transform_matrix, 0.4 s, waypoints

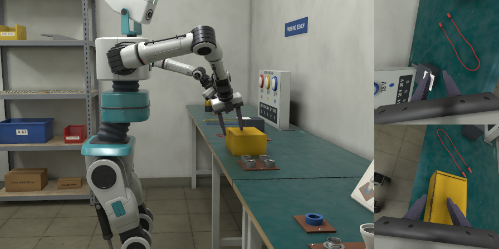R 503 21 96, 25 39 -89, 96 2 27, 66. L 558 465 139, 66 -2 -75, -70 -38 -60, 40. Base. Camera 215 -1750 393, 5 99 -15, 100 -5 0
right matrix: -0.124 0.961 0.246 0.503 0.922 0.019 0.387 0.021 0.367 0.275 -0.889 0.096; gripper: 0.066
left matrix: 0.276 -0.700 0.658 0.558 -0.924 -0.381 -0.018 0.465 0.264 -0.603 -0.752 0.139; gripper: 0.040
base: 0.000 0.000 0.000

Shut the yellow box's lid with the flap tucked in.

right matrix: -0.114 0.970 0.216 0.501 0.925 0.024 0.380 0.021 0.363 0.243 -0.899 0.083
left matrix: 0.089 -0.723 0.685 0.572 -0.994 -0.110 0.014 0.540 0.065 -0.682 -0.728 0.135; gripper: 0.044
